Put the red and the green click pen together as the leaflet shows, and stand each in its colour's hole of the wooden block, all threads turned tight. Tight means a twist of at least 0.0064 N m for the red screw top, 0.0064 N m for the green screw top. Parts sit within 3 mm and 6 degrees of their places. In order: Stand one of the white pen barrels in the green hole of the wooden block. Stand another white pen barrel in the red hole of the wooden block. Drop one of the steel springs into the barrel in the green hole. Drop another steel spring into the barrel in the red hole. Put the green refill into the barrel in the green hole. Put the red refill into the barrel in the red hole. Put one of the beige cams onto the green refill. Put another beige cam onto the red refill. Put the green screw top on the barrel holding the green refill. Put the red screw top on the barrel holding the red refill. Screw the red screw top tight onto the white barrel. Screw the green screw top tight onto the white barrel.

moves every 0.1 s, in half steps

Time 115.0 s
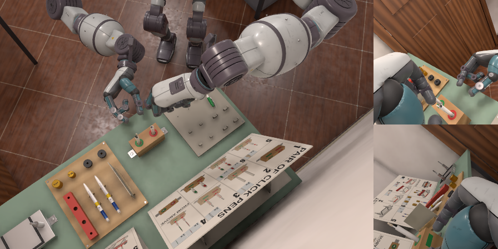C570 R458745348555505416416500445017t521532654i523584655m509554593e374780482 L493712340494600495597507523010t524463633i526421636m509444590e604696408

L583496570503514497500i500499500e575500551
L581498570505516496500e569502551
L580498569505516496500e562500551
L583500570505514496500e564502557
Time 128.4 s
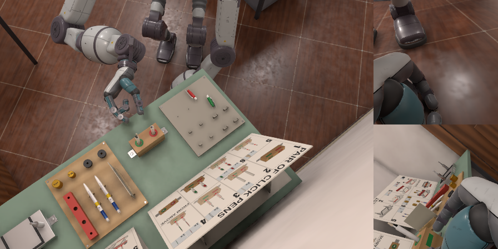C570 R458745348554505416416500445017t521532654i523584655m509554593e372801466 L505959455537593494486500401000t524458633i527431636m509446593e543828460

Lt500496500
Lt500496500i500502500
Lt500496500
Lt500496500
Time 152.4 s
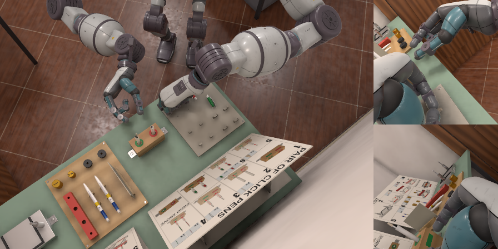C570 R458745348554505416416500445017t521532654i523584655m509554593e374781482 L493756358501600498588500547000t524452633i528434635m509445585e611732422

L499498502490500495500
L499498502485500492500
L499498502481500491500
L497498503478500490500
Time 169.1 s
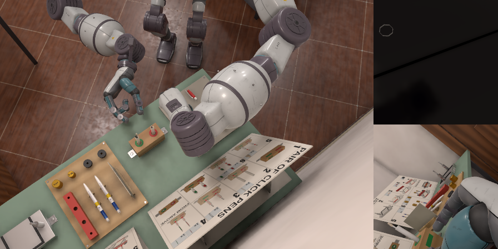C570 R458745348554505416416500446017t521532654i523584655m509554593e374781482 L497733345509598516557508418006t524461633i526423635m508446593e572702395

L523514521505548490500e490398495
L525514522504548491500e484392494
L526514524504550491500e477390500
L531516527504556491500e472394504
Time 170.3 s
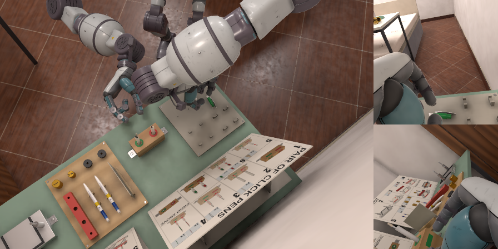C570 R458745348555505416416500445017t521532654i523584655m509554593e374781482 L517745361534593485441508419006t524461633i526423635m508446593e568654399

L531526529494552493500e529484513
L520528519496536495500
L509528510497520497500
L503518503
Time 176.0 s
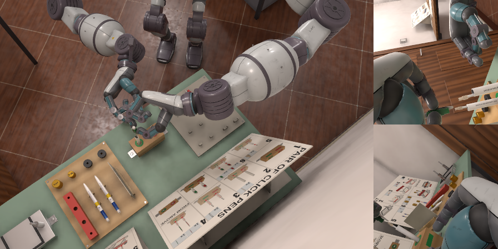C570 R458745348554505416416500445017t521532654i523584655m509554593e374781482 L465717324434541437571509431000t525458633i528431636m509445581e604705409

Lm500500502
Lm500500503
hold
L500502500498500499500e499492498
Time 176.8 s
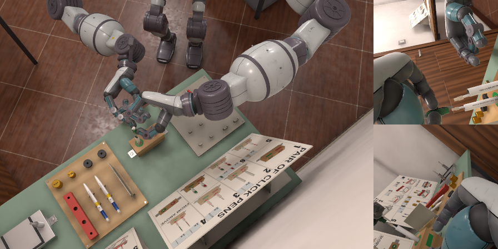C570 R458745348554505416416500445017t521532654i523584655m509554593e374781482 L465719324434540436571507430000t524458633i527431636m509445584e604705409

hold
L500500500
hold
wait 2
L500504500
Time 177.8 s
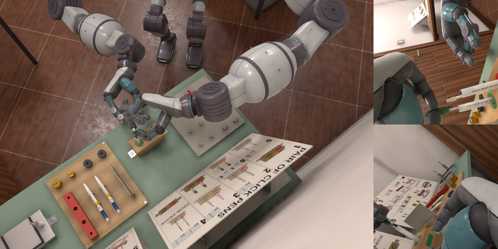C570 R458745348554505416416500445017t521532654i523584655m509554593e374781482 L465721324434540436571507430000t524458633i527431636m509445584e603706409

L500508500
L500506500
L498504499
hold
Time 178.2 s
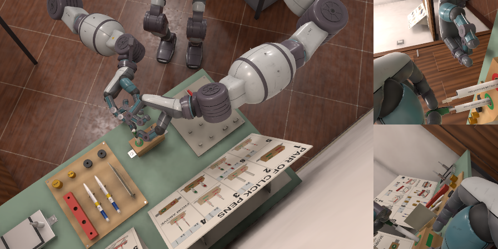C570 R458745348554505416416500445017t521532654i523584655m509554593e374781482 L464723324434540436571507430000t524458633i527431636m509445584e603707409

L496502499
hold
L498502499501500504500
L501504498502500508500
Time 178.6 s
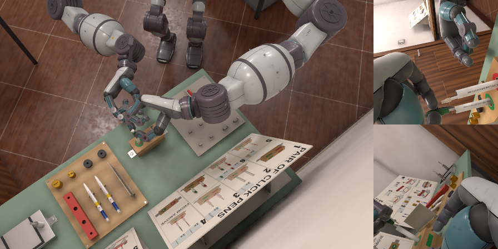C570 R458745348554505416416500445017t521532654i523584655m509554593e374781482 L464723323433539437571509430000t524458633i527431636m509445584e603708409

L504508499503500512500
L506508498504500515500
L506508498505500517500
L505506496505500517500e496560514
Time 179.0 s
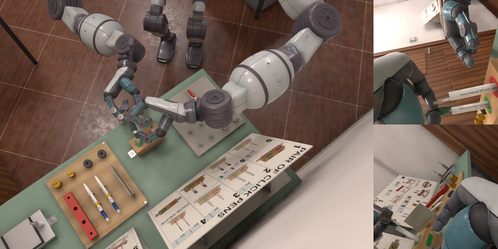C570 R458745348554505416416500445017t521532654i523584655m509554593e374781482 L465724323429534438570519431000t524458633i527431636m509445584e603717411

L503506497504500513500
L502504499502500508500
hold
hold
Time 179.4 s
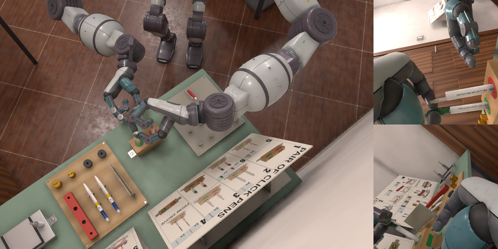C570 R458745348554505416416500445017t521532654i523584655m509554593e374781482 L465725323428531439569524431000t524458633i527431636m509445584e602723412

hold
hold
L500502500
L500504500e497514503
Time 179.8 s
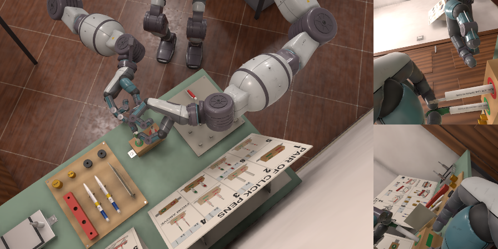C570 R458745348554505416416500445017t521532654i523584655m509554593e374781482 L465725323428531438569523431000t524458633i527431636m509445584e602723413

Le493520504
L499504498
L501500498
L502502499
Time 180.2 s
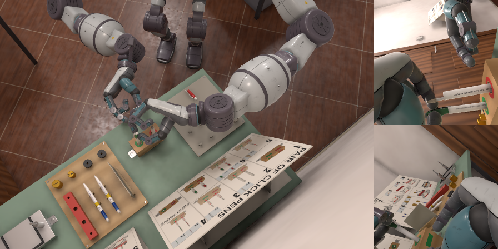C570 R458746348554505416416500445017t521532654i523584655m509554593e374781482 L465725323428531439569523431000t524458633i527431636m509445584e601726413

L504500499
hold
L502500499
hold
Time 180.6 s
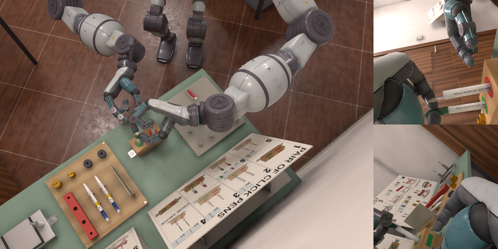C570 R458745348554505416416500445017t521532654i523584655m509554593e374781482 L466725323428531438569523431000t524458633i527431636m509445584e601726413

hold
hold
hold
hold
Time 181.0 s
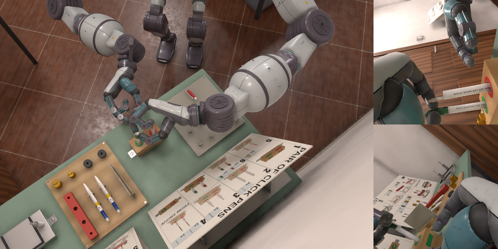C570 R458745348554505416416500445017t521532654i523584655m509554593e374781482 L466725323428531438569523431000t524458633i527431636m509445584e601726413

L500500500499500498500
hold
L500502500499500498500
L498504501499500498500
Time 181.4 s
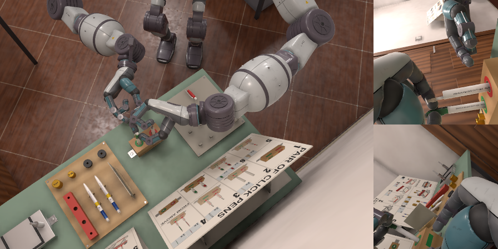C570 R458745348554505416416500445017t521532654i523584655m509554593e374781482 L466726323428532438569522431000t524458633i527431636m509445584e601725413

L498502501497500497500
L498500501496500493500
L498500501497500488500
L497500503496500487500
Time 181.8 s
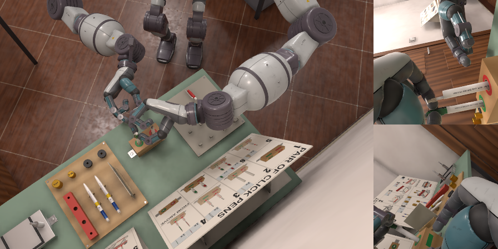C570 R458745348554505416416500445017t521532654i523584655m509554593e374781482 L465726323430534437570516430000t524458633i527431636m509445584e601723412

L495502504496500485500
L496500501496500487500
hold
hold
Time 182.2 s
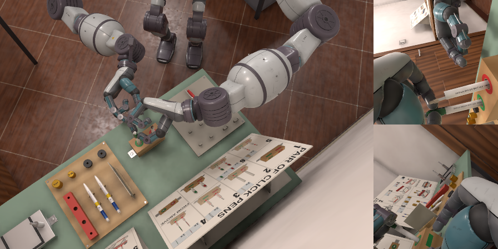C570 R458745348554505416416500445017t521532654i523584655m509554593e374781482 L465726323433538437571509430000t524458633i527431636m509445584e602718411

hold
hold
L500498500
L500494500
L500494500
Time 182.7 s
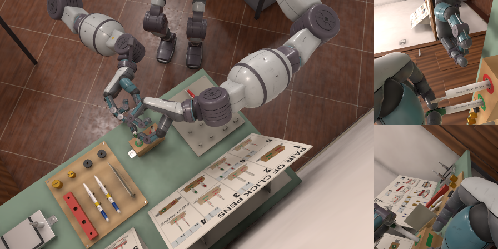C570 R458745348554505416416500445017t521532654i523584655m509554593e374781482 L465726323433538437571509430000t524458633i527431636m509445584e602717411

L500494500
L502496499501500504500
L502498499504500507500
L502502499506500513500
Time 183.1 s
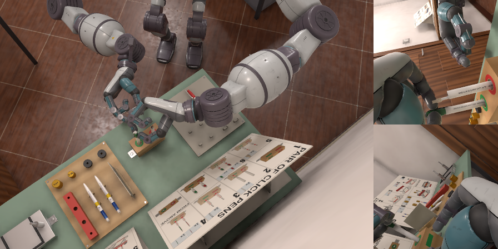C570 R458745348554505416416500445017t521532654i523584655m509554593e374781482 L465725323431537437570514430000t524458633i527431636m509445584e602719411

L503500497506500515500
L504502499505500509500
hold
L498500501499500502500
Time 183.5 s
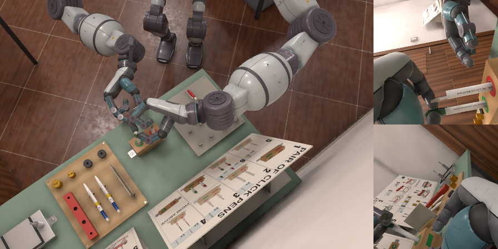C570 R458745348554505416416500445017t521532654i523584655m509554593e374781482 L465725323429534438570519431000t524457633i527430636m509445584e601723412

hold
L500500500
Lt502497499i501505497
Lm500500499
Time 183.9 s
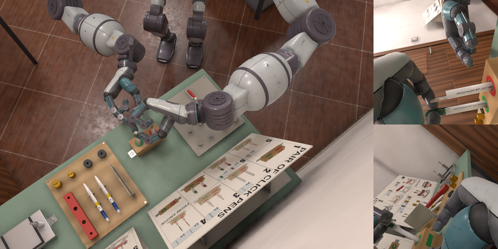C570 R458745348554505416416500445017t521532654i523584655m509554593e374781482 L465725323429534438569519431000t524458633i527430636m509445584e601724412

L500498500m500500498
L500496500
L500494500i501505497m500500498
L500494500501500502500
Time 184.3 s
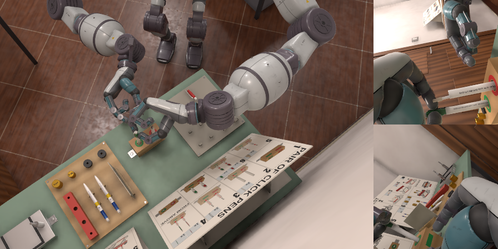C570 R458745348554505416416500445017t521532654i523584655m509554593e374781482 L465724323429534438569519431000t525458633i527431636m509445582e601723412

L502498499501500510500
L502502499502500516500
L501504498501500518500
L502502499501498516500
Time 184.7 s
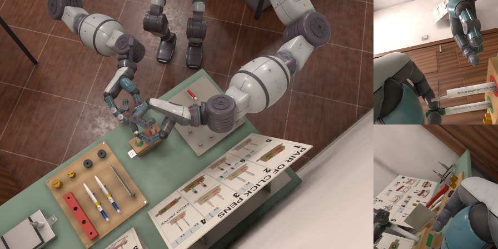C570 R458745348554505416416500445017t521532654i523584655m509554593e374781482 L466724323426528439567526431000t525458633i527431636m509445582e600730414

L500502500501498510500
L500500500499500504500
hold
L500500500501500502500
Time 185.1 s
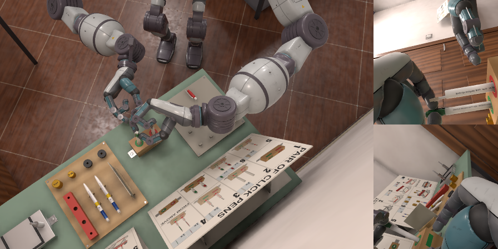C570 R458745348554505416416500445017t521532654i523584655m509554593e374781482 L466724322425524438566529431000t524458633i527431636m509445582e600733415

L498500501500500500500
L496504501498500494500
L494506502496500487500
L492506502496500480500
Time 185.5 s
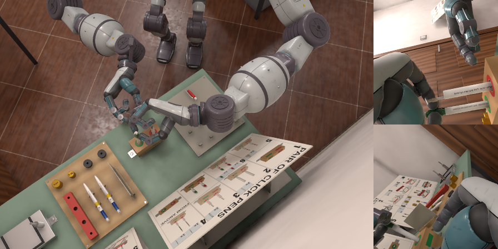C570 R458745348554505416416500446017t521532654i523584655m509554593e374781482 L465725323427528438568523431000t525458633i527431636m509445582e600731414

L490504503496500480500
L494506502498500484500
L498508501499500490500t500496499m500499499
L500506500t500497499i501503498m500500501
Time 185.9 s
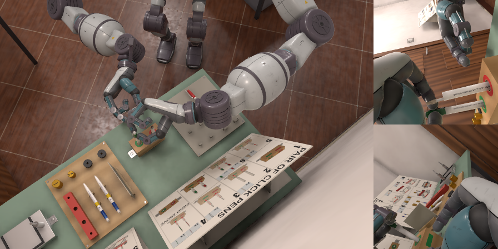C570 R458745348554505416416500446017t521532654i523584655m509554593e374781482 L464726323430534437570515430000t525458633i527431636m509445581e600724412

L500506500m500500502
Lm500501503
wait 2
Lt500499500i500502499
Lt500499500i500501500m500500499
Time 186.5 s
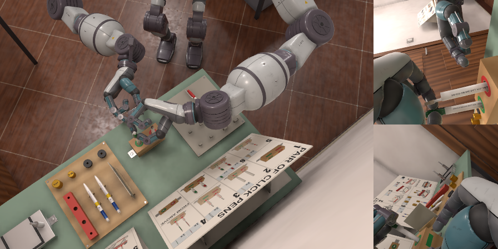C570 R458745348554505416416500445017t521532654i523584655m509554593e374781482 L464727323430534437570515430000t525458633i527431636m509446584e600725412

Lt500501500i500499500
hold
Lt500502500i500498500
Lt500502500i500498500
Lt500505500i499493500m500500504
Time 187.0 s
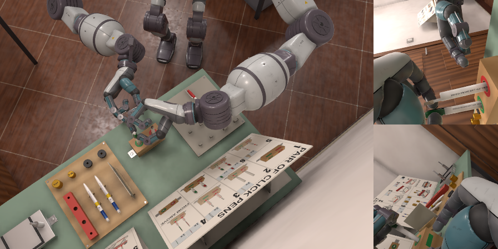C570 R458745348554505416416500445017t521532654i523584655m509554593e374781482 L464727323430534437570515430002t525460633i527429636m509446583e600725412

Lt500506500i499491499m500500506
Lt500504500m500500507
Lm500500506
Lt500499500
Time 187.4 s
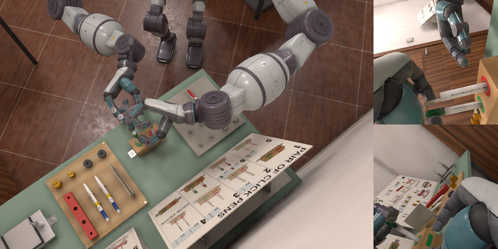C570 R458745348554505416416500445017t521532654i523584655m509554593e374781482 L464727323430534437570515430011t525465633i527420635m509446590e600725412

hold
L505494503
L512482511
L517460514499498498500e524470504
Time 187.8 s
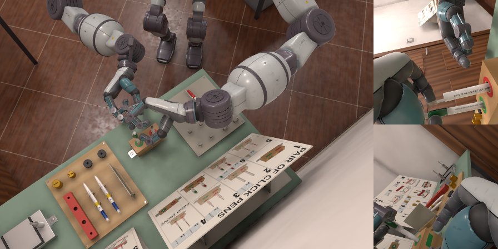C570 R458746348554505416416500445017t521532654i523584655m509554593e374781482 L465725324430534437570515430010t524464633i526420635m509446592e602724413

L512434513503498497500e522448496
L513436515510490491500
L518470528521478479500
L528498538528470475500
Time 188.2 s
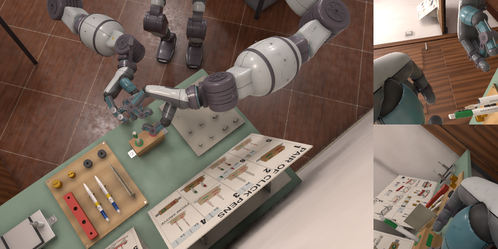C570 R458746348554505416416500445017t521532654i523584655m509554593e374781482 L469715328439545434577515438010t524464633i526420635m509446592e608708413

L534506540535466476500
L534512540539464476500e527386513
L534514538541462478500
L534514538544462481500
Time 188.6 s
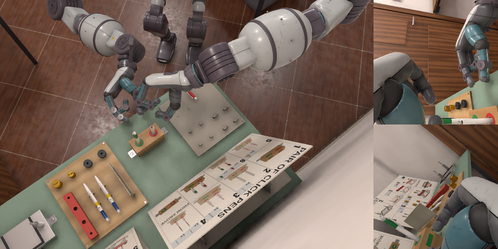C570 R458745348554505416416500445017t521532654i523584655m509554593e374781482 L477718337467570437593513465010t524464633i526420635m509446592e615685416

L536516538548462484500
L536520538549462488500e502454508
L537524535548462493500
L537528535547460497500
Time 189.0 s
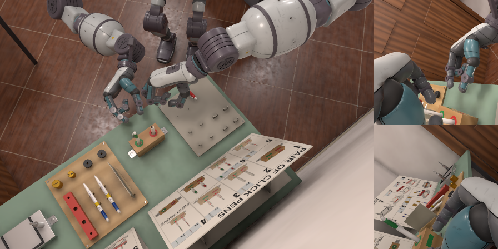C570 R458745348554505416416500446017t521532654i523584655m509554593e374780482 L486723346488591459599512498010t524464633i526420635m509446592e617675418

L540536536548460501500
L541536534547462505500e522500519
L541542534546462510500
L541546534547460511500
